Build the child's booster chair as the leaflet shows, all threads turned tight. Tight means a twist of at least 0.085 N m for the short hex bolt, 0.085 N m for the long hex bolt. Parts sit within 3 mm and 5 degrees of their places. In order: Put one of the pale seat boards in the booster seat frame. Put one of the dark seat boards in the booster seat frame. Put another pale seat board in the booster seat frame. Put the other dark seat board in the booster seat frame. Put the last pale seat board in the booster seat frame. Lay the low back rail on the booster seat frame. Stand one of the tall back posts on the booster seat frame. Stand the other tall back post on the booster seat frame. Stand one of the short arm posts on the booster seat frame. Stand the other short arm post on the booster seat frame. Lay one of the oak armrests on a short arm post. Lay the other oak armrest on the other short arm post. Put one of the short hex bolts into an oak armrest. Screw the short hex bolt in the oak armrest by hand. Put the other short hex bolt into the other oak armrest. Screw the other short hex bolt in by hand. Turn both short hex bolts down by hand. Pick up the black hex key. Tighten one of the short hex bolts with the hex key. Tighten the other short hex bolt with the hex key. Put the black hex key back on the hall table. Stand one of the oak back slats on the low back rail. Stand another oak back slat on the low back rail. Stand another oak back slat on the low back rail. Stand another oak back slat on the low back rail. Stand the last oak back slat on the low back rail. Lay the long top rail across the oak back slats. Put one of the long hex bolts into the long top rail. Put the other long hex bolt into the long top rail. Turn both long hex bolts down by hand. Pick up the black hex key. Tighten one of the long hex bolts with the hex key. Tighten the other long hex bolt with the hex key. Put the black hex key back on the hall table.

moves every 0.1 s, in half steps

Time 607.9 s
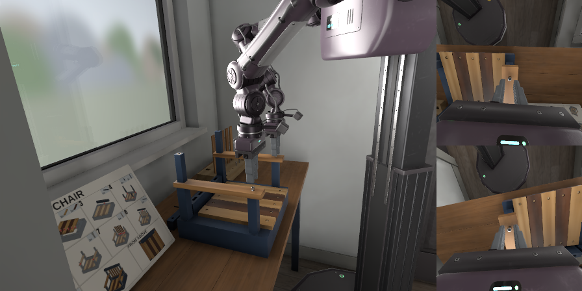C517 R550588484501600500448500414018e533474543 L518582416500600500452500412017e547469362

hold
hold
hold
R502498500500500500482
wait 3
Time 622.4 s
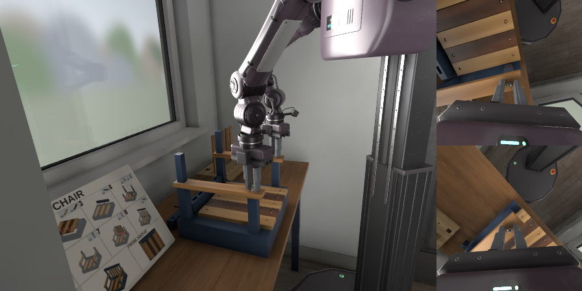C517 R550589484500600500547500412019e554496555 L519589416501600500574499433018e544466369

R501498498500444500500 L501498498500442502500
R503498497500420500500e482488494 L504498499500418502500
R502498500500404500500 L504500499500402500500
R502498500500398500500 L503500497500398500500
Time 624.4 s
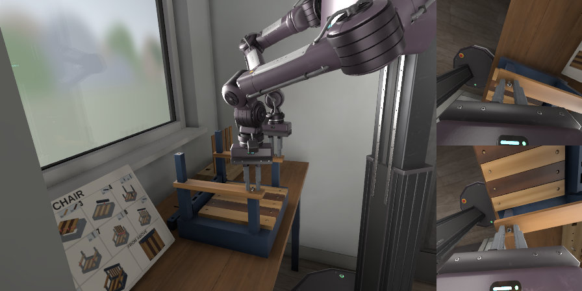C517 R550589484500600500412500547019e540483549 L519588415500600500400500507018e560497358

R502498500500398500500 L502500500500396500500e505510505
R502498500500396500500 L504498499500394500500e501504504
R502498500500396500500 L502498500500394500500e497496503
R502500500500398500500 L502500500500396500500
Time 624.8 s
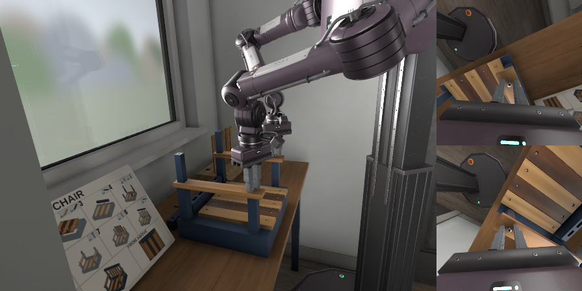C517 R550589484500600500405500470019e536479546 L519589415500600500426500433018e561498359

R502500500500406500500 L502498500500396500500e497500503
R504498499500426500500 L504498499500396500500
R502498500500450500500 L500496498500404500500e496496501
R502498500500476500500 L504500499500424500500e494492501
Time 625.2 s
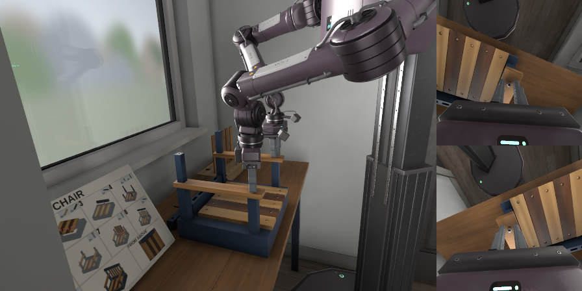C517 R550589484501600500433500425019e534476544 L519589416500600500486500401018e561499359

L502498500500448502500
L504500499500476500500
L502500500500494500500
L502498500
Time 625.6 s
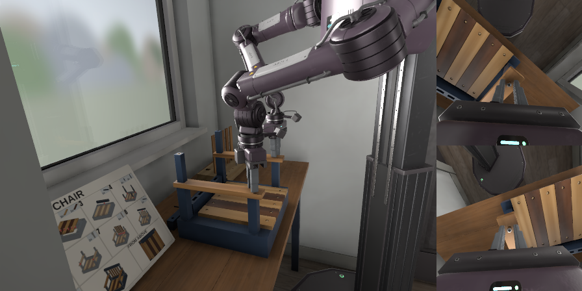C517 R550589484501600500438500421019e533476543 L519589416500600500518500402018e561499359

hold
hold
R502500500500500500481 L502498500500500500482
hold
hold
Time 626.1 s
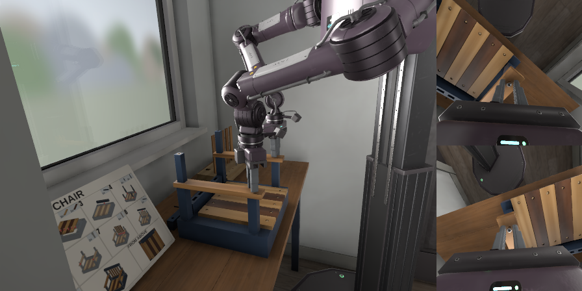C517 R550589484501600500438500422009e533476543 L519589415500600500518500402018e561499359

hold
hold
hold
hold
hold
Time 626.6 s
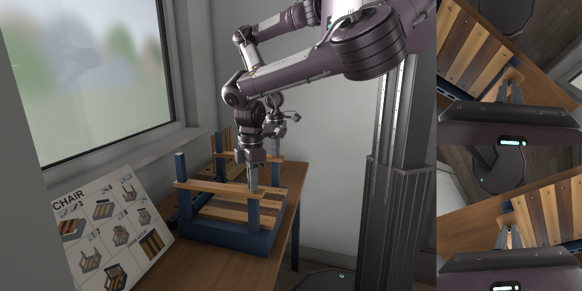C517 R550589484501600500438500422009e533476543 L519589415500600500518500402008e561499359

R502498500500508500500 L502500500500508500500
R502498500500530500500 L502500500500530500500
R502498500500554502500 L502500500500554500500
R502498500500580502500 L502498500500580500500
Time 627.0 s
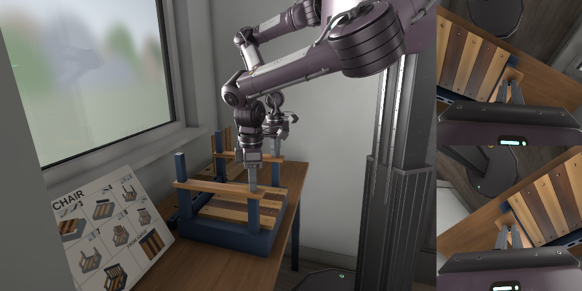C517 R550589484500600500417500444009e535477545 L519589415500600500488500401008e560498359

R502498500500598500500 L502498500500598500500
R502498500500604500500e513514511 L502498500500604500500e482472501
R502498500500606500500 L502498500500604500500
R502498500500606500500 L502498500500606500500
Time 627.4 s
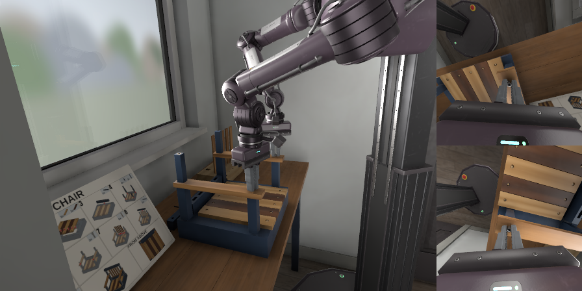C517 R550589484501600500402501520009e538481548 L518589416500600500420500439008e557492359

R502498500500604500500 L504498499500604500500
R502498500500604500500 L504498499500604502500e483470504
R501498498500606500500 L502498500500606500500
R501498498500606500500 L502498500500606500500
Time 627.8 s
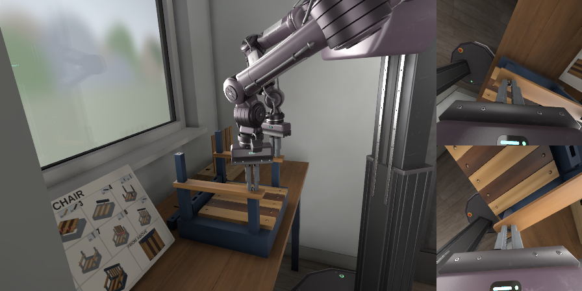C517 R550589484500600499447501585009e542485551 L518589416500600500401500516008e553486359

R502498500500604500500e509510502 L502498500500604500500
R502498500500606500500 L504498499500604500500
R502498500500606500500 L502498500502604500500e484470510
R502498500502604500500 L501498498502604500500
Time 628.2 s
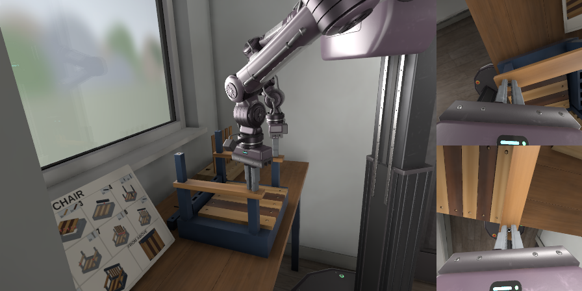C517 R550589484500600499525501597009e545487552 L518589416500600500443500582008e550480361

R502498500502604500500 L502498500500604500500
R504498499500606502500 L502498500500604502500e482468519
R504500499500606502500 L502498500500606502500
R502500500500604500500 L504498499500606500500
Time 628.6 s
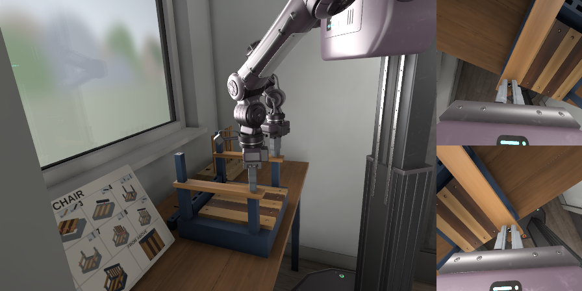C517 R550589484499600500582501558009e548491554 L519589416500600500509500600008e547473364

R502498500500604500500e506508500 L501498498500604500500e492486510
R502498500500606500500 L501498498500604500500e502502500
R501498498500606500500 L504498499500604500500e502506500
R501498498500606500500 L504498499500604500500e499498502
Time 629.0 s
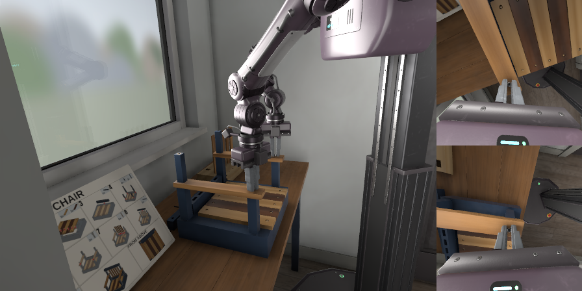C517 R550589484500600500596500471009e551493554 L519589416500600500584500554008e546472365

R504498499500606500500 L502498500500606500500e499498502
R504498499500604500500 L502498500500606500500e502504500
R502498500500596500500 L502498500500604500500e499498502
R501498498500576500500 L501498498500604500500e497496505
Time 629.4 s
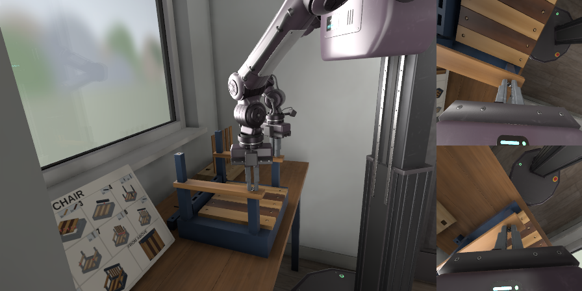C517 R550589484500600500550500414009e553495555 L519589416500600500597500477008e546471365

R501498498500552500500 L501498498500596500500
R502498500500524500500 L502498500500576500500
L504498499500552500500
L504498499500524500500
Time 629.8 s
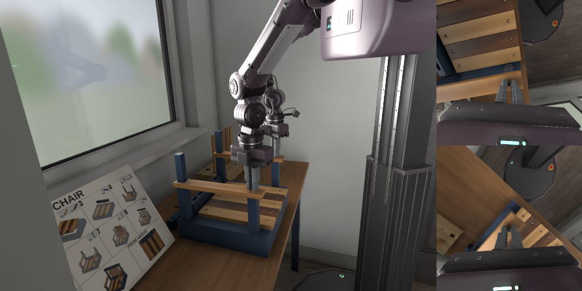C517 R550589484500600500535500407009e554496555 L519589416500600500574500433008e544468368

hold
hold
R503498497500500502510 L501498498500500500510
hold
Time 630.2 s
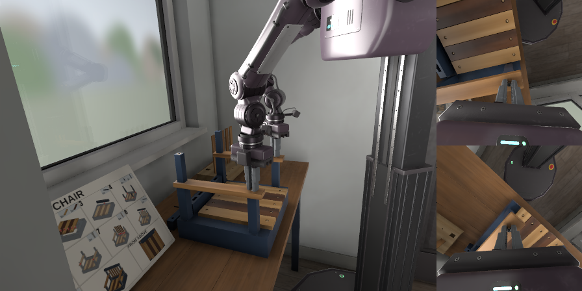C517 R550589484500600500536500407009e554496555 L518589416500600500574500432008e544468368

hold
hold
R502498500
hold
hold
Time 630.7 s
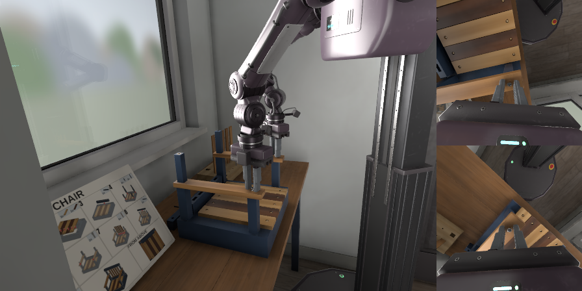C517 R550589484500600500536500407019e554496555 L518589415500600500574500432018e544468368

R502500500502492500500 L504498499500490500500
R502500500502480500500 L504500499500478500500
R501500498500466500500 L504500499500466502500
R501498498500454500500 L502500500500454502500
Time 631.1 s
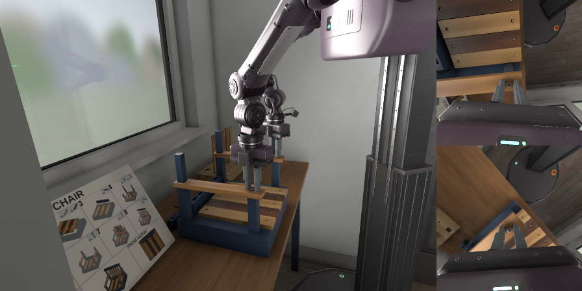C517 R550589484500600500549500413019e554496555 L518589416500600500583500445018e545469367

R502498500500432500500 L502500500500432500500
R504498499500410500500 L501498498500410500500
R502500500500400500500e484486496 L504498499500400500500
R501500498500396500500 L501500498500396500500
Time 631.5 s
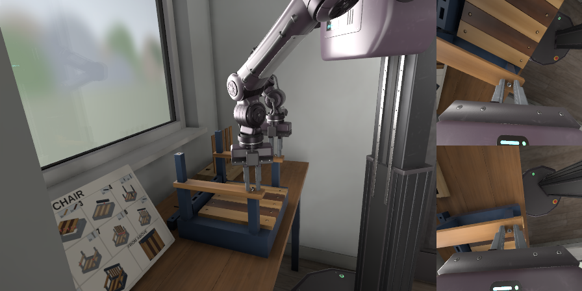C517 R550589484500600500591500459019e551494554 L519589416500600500600500505018e547475363

R502498500500396500500 L501500498500396500500
R504498499500398500500 L504498499500398502500
R504498499500398500500e484486494 L502498500500398502500
R504498499500396500500 L502500500500396500500
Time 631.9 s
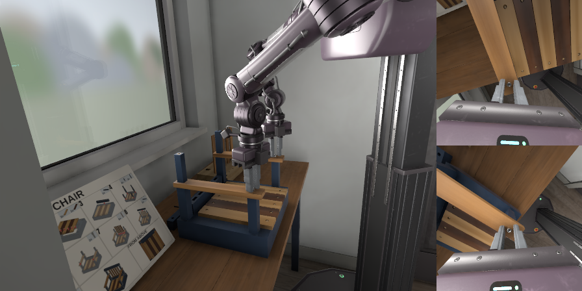C517 R550589484500600500596500526019e549491553 L519589415500600500574500568018e551482360

R501498498500396500500 L502500500500396500500
R502500500500398500500 L502498500500396500500
R502500500500398500500e484484494 L502498500500396500500
R502498500500396500500 L504500499500398500500
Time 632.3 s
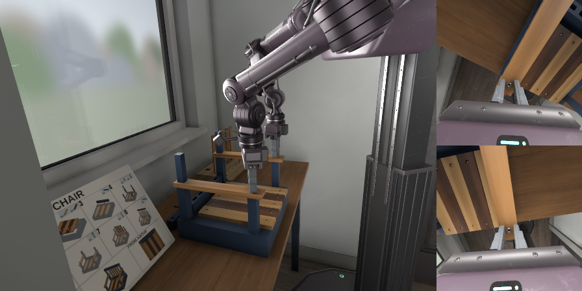C517 R550589484500600500540500592019e546488552 L518589416500600500493500600018e555488359

R501498498498396500500 L504500499500396500500
R504500499500396500500 L502498500500396500500
R502498500500396502500 L502498500500396500500
R502498500500398500500e481482490 L502500500500396500500
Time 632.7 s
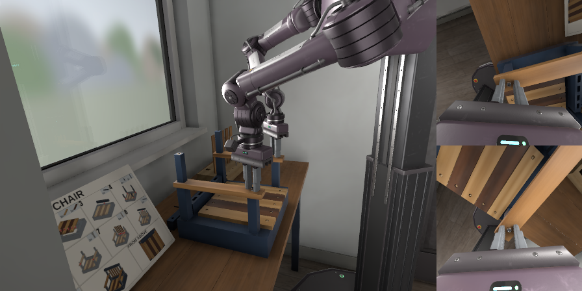C517 R550589484500600500472500596019e543486551 L518589416500600500431500572018e558495358

R502500500500398500500 L502500500498396500500
R502500500500398500500 L503498497498398500500
R502498500500396500500 L504498499500398500500e505510503
R502498500500396500500 L504498499500396500500e498500500
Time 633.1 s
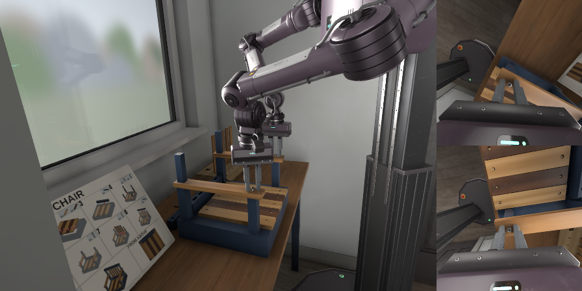C517 R550589484500600500408500538019e539482549 L519589415500600500400500491018e561499359

R502498500500398500500 L500498500500396500500e497500503
R502498500500396500500 L502500500500396500500e499500502
R502500500500396500500 L502500500500396500500e499500502
R502500500500398500500e481478480 L502498500500396500500e499500502
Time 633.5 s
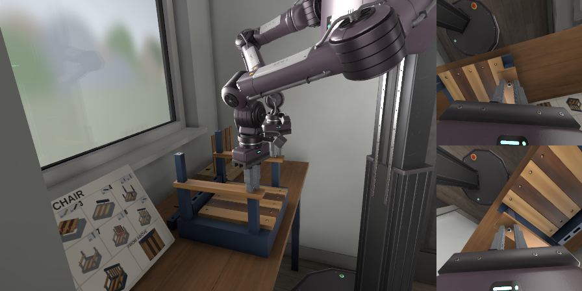C517 R550589484500600500405500470019e536479546 L519589415500600500430500429018e561499359

R502498500500414500500 L502498500500396500500e497496503
R504498499500438500500 L502498500500398500500e499500502
R504500499500464500500 L504498499500414500500
L504498499500436500500
